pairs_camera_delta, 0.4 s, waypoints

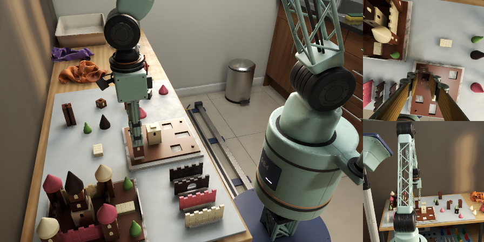R -144 46 871, 0 80 60, -28 -58 77, 32. Base. Camera 1454, 0 -80 -60

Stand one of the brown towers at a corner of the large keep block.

position x=+0 y=+1 z=+1 rotation rx=-0.1 ry=+0.0 rz=+0.0 grip=-3
